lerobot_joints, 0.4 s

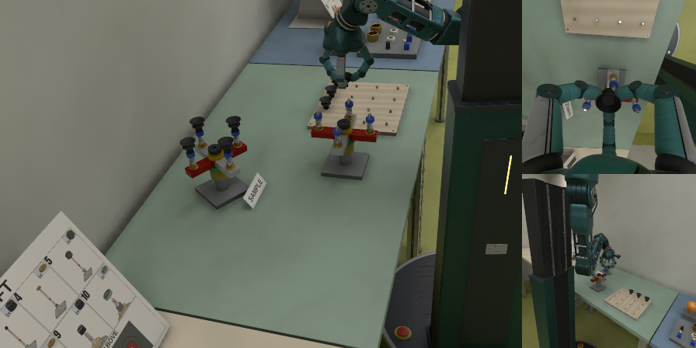R joints -103 1 122 -31 -95 -138, 62 330 193, 1 1 -100, -64 -77 -1, 22, tips 0 -20 136, 16 9 137, -16 9 136. Torso joints 813. Base. Camera -1213 316 877, 79 15 -59, 10 -99 -12
{"j1.pos": -103.1, "j2.pos": 1.4, "j3.pos": 122.1, "j4.pos": -31.3, "j5.pos": -95.0, "j6.pos": -138.2, "grip.pos": 15, "thumb_x.pos": 0.0, "thumb_y.pos": -20.4, "thumb_z.pos": 136.2, "index_x.pos": 16.0, "index_y.pos": 9.2, "index_z.pos": 136.5, "middle_x.pos": -16.0, "middle_y.pos": 9.3, "middle_z.pos": 135.8, "t1.pos": 813.1, "forward.pos": 0.0, "left.pos": 0.0, "turn_left.pos": 0.0}

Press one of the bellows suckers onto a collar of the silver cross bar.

{"j1.pos": -105.7, "j2.pos": 0.7, "j3.pos": 122.9, "j4.pos": -31.2, "j5.pos": -95.9, "j6.pos": -138.0, "grip.pos": 5, "thumb_x.pos": 0.0, "thumb_y.pos": -18.9, "thumb_z.pos": 135.6, "index_x.pos": 13.5, "index_y.pos": 7.5, "index_z.pos": 135.2, "middle_x.pos": -14.0, "middle_y.pos": 8.2, "middle_z.pos": 135.8, "t1.pos": 813.2, "forward.pos": 0.0, "left.pos": -0.1, "turn_left.pos": 0.0}
